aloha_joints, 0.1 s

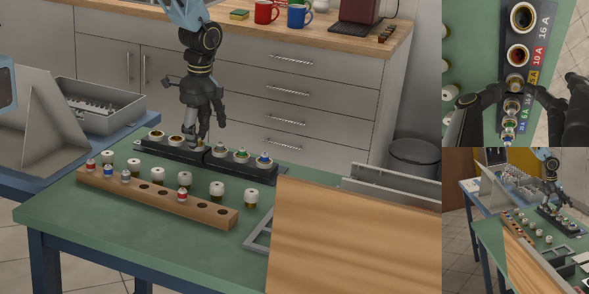R joints -8 73 -14 73 24 36 -25, 862 1 66, 4 1 -100, 98 17 4, 32, tips 0 -28 176, 30 104 171, 0 27 178, -30 104 171. Torso joints 784. Camera -410 -792 742, 79 45 -43, 51 -86 5
[-0.141, 1.266, -0.243, 1.267, 0.415, 0.620, -0.442, 0.21, 0.000, -0.028, 0.176, 0.030, 0.104, 0.171, 0.000, 0.027, 0.178, -0.030, 0.104, 0.171, 0.784]

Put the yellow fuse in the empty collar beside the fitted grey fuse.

[-0.141, 1.266, -0.243, 1.267, 0.415, 0.621, -0.442, 0.23, 0.000, -0.030, 0.176, 0.030, 0.119, 0.161, 0.000, 0.029, 0.178, -0.030, 0.119, 0.161, 0.784]
